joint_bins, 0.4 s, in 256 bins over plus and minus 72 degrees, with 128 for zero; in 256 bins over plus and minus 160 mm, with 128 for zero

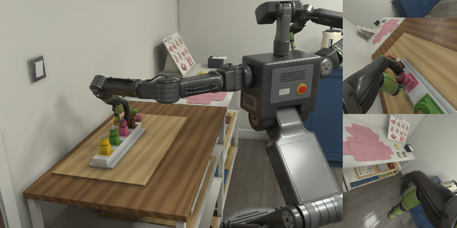R joints -1 114 33 122 -78 74 -136, 383 -305 314, 0 0 -100, 100 0 0, 96, tips 15 -12 123, 21 106 124, 4 106 125, -13 107 122, -28 104 102. L joints 81 109 -85 66 132 -89 -93, 219 650 113, 1 -1 -100, -66 76 -1, 27, tips 15 -25 124, 24 -67 126, 6 -67 125, -10 -42 56, -22 -42 51. Torso joints 343. Base. Camera -1220 925 707, 88 -31 -36, -34 -94 -3

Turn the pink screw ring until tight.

128 128 128 128 128 128 128 255 128 128 128 128 128 128 128 128 128 128 128 128 128 128 128 128 127 128 127 128 127 126 31 128 132 130 128 126 129 128 127 129 128 128 128 128 128 128 128 128 128 128
